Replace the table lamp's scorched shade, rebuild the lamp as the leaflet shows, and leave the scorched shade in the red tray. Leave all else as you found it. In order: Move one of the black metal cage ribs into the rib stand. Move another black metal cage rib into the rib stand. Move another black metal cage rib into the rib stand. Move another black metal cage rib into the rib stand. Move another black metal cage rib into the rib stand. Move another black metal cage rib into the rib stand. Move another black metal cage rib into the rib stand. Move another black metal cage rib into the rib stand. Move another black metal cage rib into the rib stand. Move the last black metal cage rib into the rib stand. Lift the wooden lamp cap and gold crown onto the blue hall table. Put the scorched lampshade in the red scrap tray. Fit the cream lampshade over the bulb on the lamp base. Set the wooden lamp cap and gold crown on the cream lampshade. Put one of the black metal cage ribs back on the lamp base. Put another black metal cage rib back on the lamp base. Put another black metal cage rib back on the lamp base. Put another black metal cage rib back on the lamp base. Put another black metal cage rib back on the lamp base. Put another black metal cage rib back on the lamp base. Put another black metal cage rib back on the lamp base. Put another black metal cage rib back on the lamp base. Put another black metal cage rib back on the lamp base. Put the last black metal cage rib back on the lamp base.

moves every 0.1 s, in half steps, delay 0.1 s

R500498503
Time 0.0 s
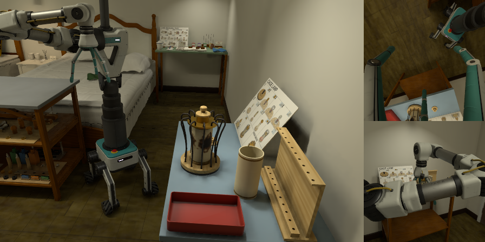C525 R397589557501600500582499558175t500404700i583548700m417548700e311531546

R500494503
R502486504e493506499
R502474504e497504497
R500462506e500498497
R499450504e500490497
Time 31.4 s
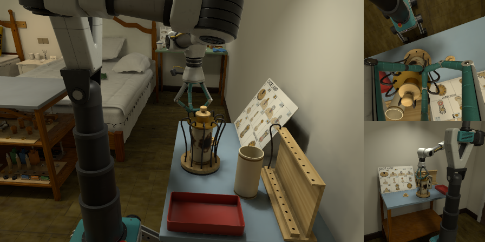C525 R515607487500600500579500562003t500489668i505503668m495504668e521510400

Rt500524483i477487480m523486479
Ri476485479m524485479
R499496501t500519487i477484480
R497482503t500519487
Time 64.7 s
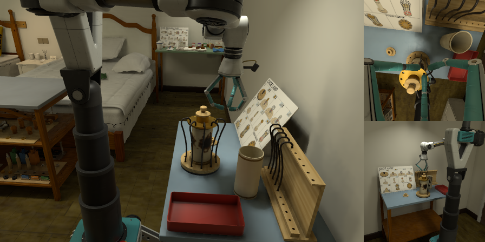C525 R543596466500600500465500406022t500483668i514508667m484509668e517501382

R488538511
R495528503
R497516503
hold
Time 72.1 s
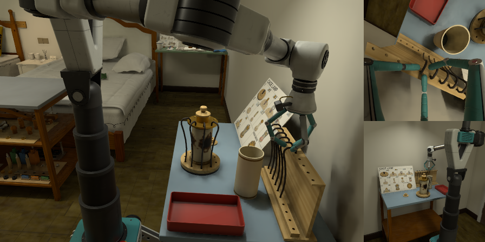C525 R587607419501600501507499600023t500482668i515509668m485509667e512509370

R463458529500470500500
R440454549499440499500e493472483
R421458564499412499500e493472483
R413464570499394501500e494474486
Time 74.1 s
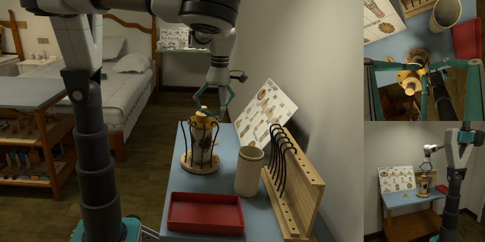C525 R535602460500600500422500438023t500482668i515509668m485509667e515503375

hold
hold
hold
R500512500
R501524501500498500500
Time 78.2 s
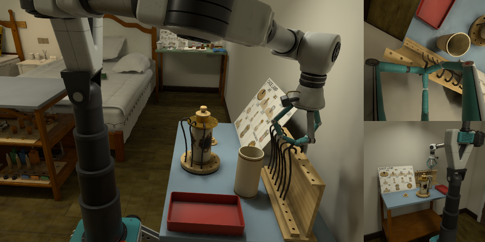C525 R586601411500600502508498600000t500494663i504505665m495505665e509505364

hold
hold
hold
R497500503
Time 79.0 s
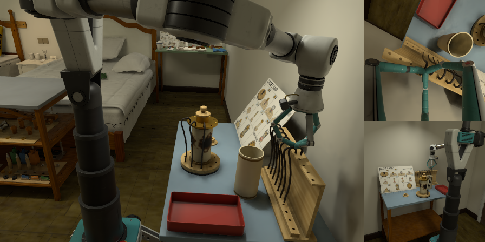C525 R586603411501600501507499600000t500494663i504505665m495505665e509506364

R496516502
R496516502
R499514501
R499510501
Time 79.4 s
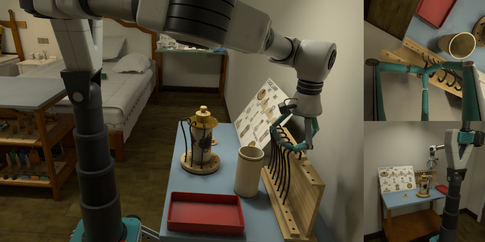C525 R586606411500600501507498600000t500494663i504505665m495505665e509508365

hold
R497500503
hold
hold
Rt500516490i481486484m518487485
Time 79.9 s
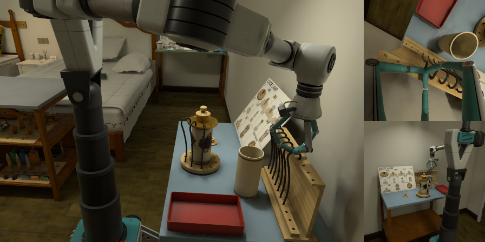C525 R586607411500600501507499600000t500494663i504505665m495505665e509508365

Rt500505497i492493493m508493493
Rt500493502i506500500m495500500
Rt500489504i511503502m490503502
Rt500488505i511504502m490504503
Rt500493503
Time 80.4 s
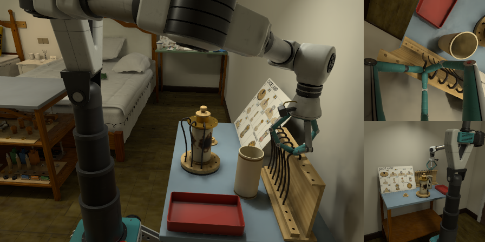C525 R586607411500600501507498600015t500485666i512506666m489507666e509508365

Rt500499501
hold
R493488505500498500500
R484474512500496500500
R462462530500480500500
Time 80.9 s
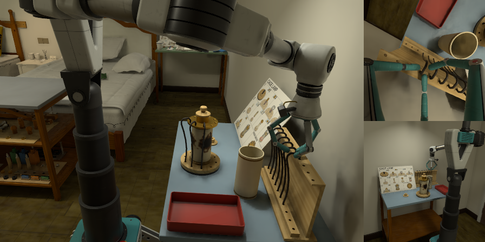C525 R586606411500600502507498600022t500482668i515509667m485509668e509508364

R429458555499458499500
R401462578499430499500e484474473
R380466591499408499500e487476478
R372470598499396501500e494476489
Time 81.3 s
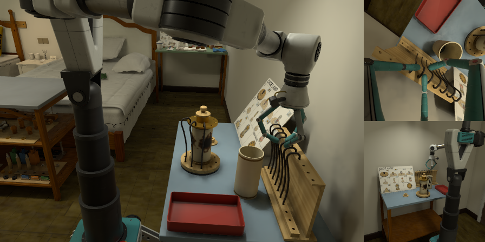C525 R574600420501600501481499598022t500482668i515509667m485509668e507504360

R375472597499390501500e498482496
R376478596499386501500e503484503
R378480594499386501500
R375480595499386501500
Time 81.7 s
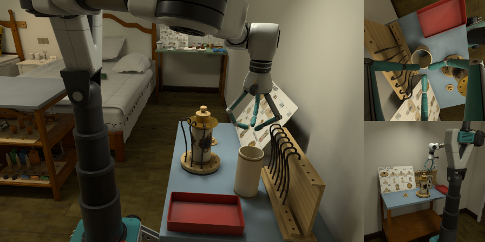C525 R554597435501600500427500568022t500482668i515509667m485509668e507501360

R371482599499390501500
R375494595499402501500
R384512584500420500500e524506543
R410530562501446501500
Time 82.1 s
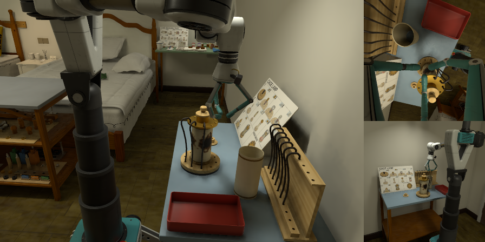C525 R534595451501600500401501514022t500482668i515509667m485509668e511500367

R443540537501470501500
R474538517
R490532508
R497520503
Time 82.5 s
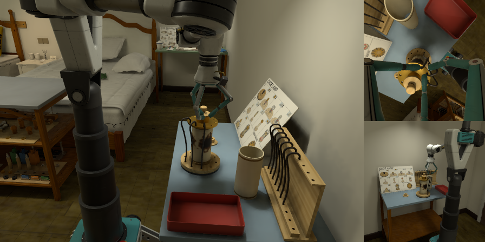C525 R525601457500600500400500496022t500482668i515509667m485509668e512504370

hold
hold
hold
hold
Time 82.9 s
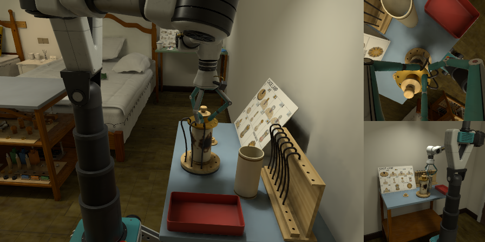C525 R525603457500600500400500496022t500482668i515509667m485509668e512505370

R500510500
R500522500
R500526500
R499520501t500503500i498499501m503498500
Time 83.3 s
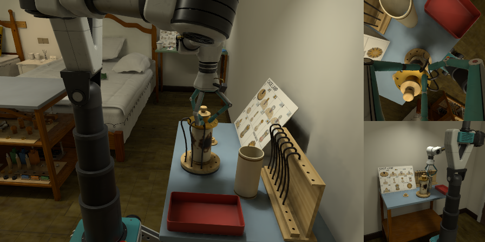C525 R525605456500600500400500496022t500482668i515509667m485509668e512506370

Rt500505500i496498501m504497500
R497504503t500505500i496498500m504497500
Rt500505500i495497500m505498500
Rt500505500i495497500m505498500
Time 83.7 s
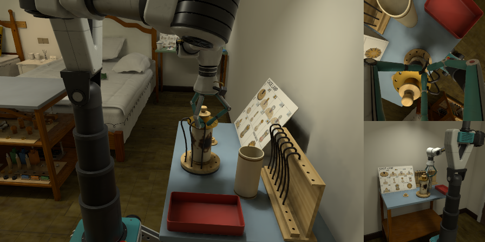C525 R525607456500600500400500496011t500488668i511506668m490506668e512508370

R499498501t500505500i495497500m505497500
Rt500500499i500500499m504497499
Rm505496499
Rt500506497i495496497m504496497
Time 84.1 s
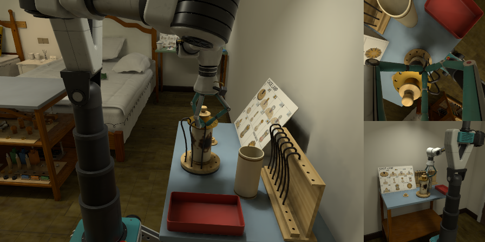C525 R525607456500600500400500496006t500489668i509505667m495504668e512508370

Rt500516491i484490490m514491489
Rt500523484i476486482m522486481
Rt500524482i475484479m524484478
R497496503t500520487i477484481m523484480
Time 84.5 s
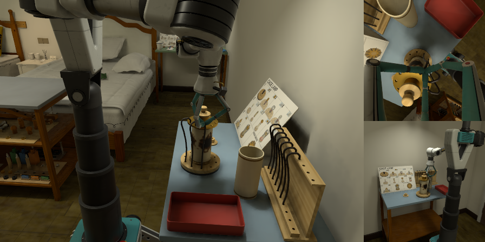C525 R525607456500600500400500496000t500494664i505506666m496505667e512508370

R499480501t500520486i476483480
R501462496500504500500m524484479
R518450465500518500500
R539452427500536500500
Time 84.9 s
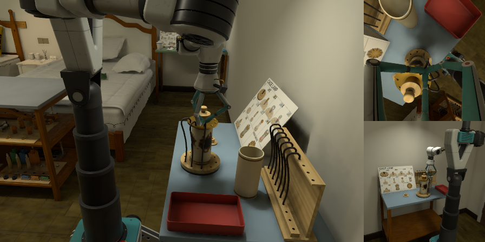C525 R526603455500600501400500498000t500494664i504505666m496505667e511505368

R563458385500564500500
R577464360500586500500e432472399
R587468347500604500500
R595468349500614500500
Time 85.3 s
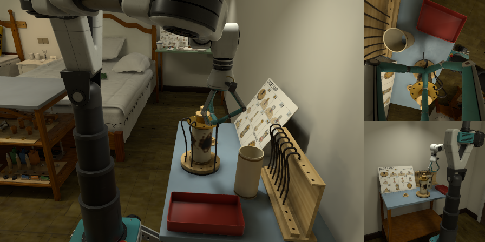C525 R537597434500600501408500540000t500494664i504505666m496505667e502501353

R612468364499622501500
R630470383500624500500e482488478
R651476410500620500500
R662486430500614500500
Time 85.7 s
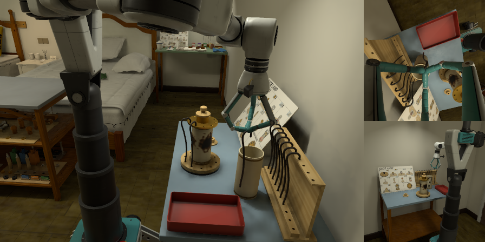C525 R555593415500600501448499585000t500494664i504505666m496505667e497499347

R660506442500598500500
R642526447500582500500e552526565
R600540458499552499500e535524550
R558546474
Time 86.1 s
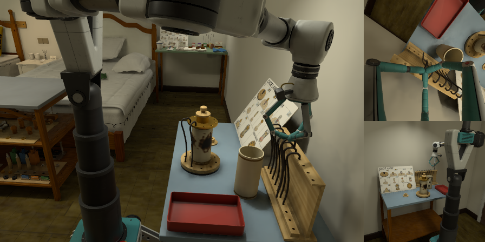C525 R582595404499600502504498600000t500494664i504505666m496505667e505502358

R523542489
R505532497500502497500
hold
hold
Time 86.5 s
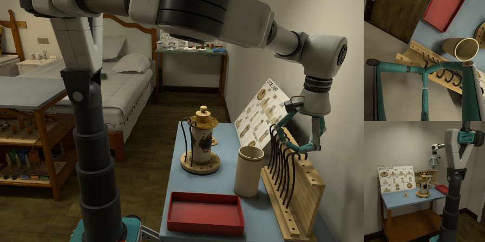C525 R586601402500600502508498600000t500494664i504505666m496505667e506505360

R497500503
hold
hold
R497500503499500499500
R499502504496500499500
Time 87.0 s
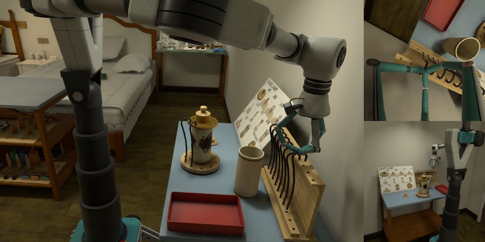C525 R586602403501600502508498600000t500494664i504505666m496505667e506505360

R499506504
R499510504
R497514503
R496516502
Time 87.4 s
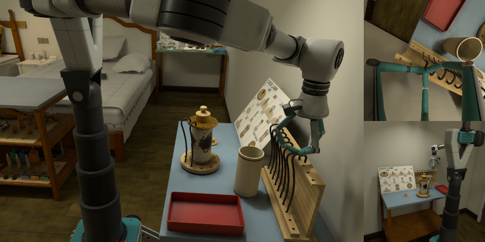C525 R586604403501600500508500600000t500494664i504505666m496505667e507506361

R496516502
R499514501
R499510501
hold
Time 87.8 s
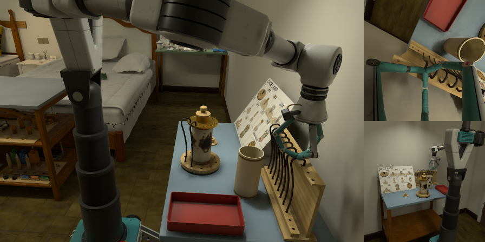C525 R586607403501600500508500600000t500494664i504505666m496505667e507507361

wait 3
Rt500513491i484488486m516488486
Rt500500499i498496496m501497496
Rt500490503i509503501m490503501
Rt500488503i511504501m488505501
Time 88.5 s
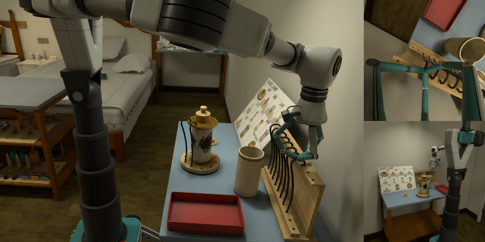C525 R586607403501600500508500600001t500493664i505505666m495504666e507508361

Rt500489504i510504502m489505502
Rt500496501i504502501m496502501
Rt500501500
R496494504
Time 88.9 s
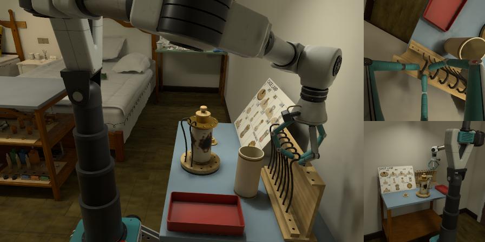C525 R586607403501600500508500600024t500481668i515509667m484509668e507508361

R486480512500498500500m501500500
R471464523500494500500
R439454550500480500500
R404452577500466500500e481470470
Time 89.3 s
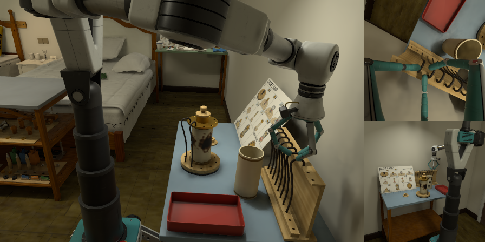C525 R582603406501600500504500600022t500483667i515509667m485509668e506506359

R377458602500452500500e483472471
R362462612499442501500e488474481
R356470618499434501500e495486493
R356470618500428503500e501488501
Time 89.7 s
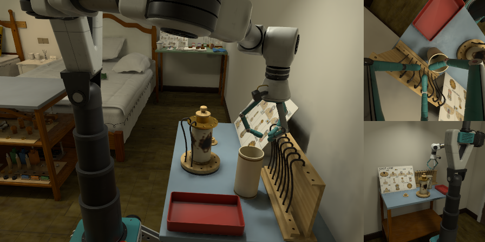C525 R561597423502600500474501597022t500483667i515509667m485509668e503501355

R355476620500426503500e512486516
R353480618500426503500
R353484618500430503500
R356492618500434503500
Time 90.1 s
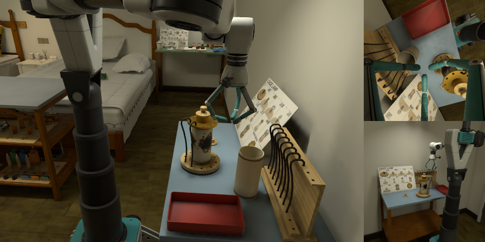C525 R538593442501600500437501578022t500483667i515509667m485509668e506499359

R363508611500444503500
R379524599499456501500
R412540571499472501500
R447546541
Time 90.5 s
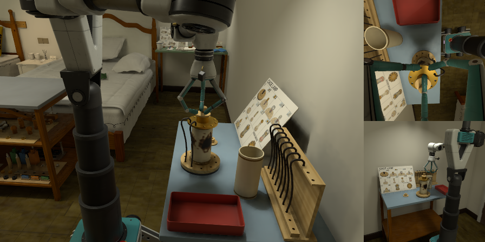C525 R518597458501600499418501557022t500483667i515509667m485509668e513503370

R475540518
R490530505
R497516503503500500500
Re497500495
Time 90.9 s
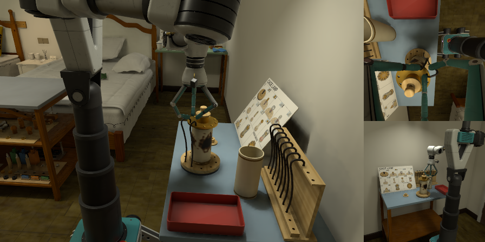C525 R515602460500600499417500556022t500483667i515509667m485509668e513507372

hold
hold
hold
R497512500
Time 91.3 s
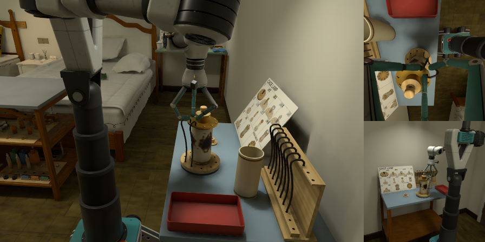C525 R515603460500600500417500556022t500483667i515509667m485509668e513507372

R497522497
R496526496
R496520499t500503500i498499500m502498500
R499512501t500505500i496497500m504497500
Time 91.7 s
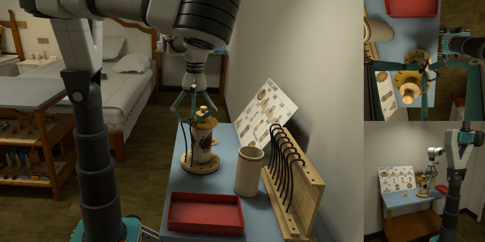C525 R515606459500600500417500556022t500483667i515509667m485509668e513508372

Rt500505500m504497500
Rt500505500i496497500m505498500
Rt500505500i496498500m505498500
Rt500501500i496498500m504497500
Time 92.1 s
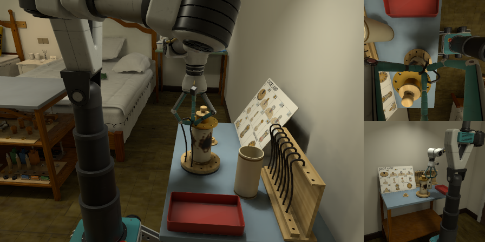C525 R515607460500600500417500556009t500490668i510506668m491506668e513509372

Rt500504497i496497497m504497497
Rt500513491i486491490m513491490
Rt500521484i479487483m521487482
Rt500522484i477486481m523485481
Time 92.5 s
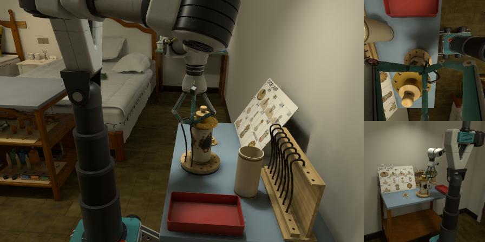C525 R515607459500600500417500556001t500494663i505505665m495505666e513510372

R496494502t500518488i479486482m521486482
R497480503m521485482
R503464497t500518488i479485482m522485482
R523456472500508500500
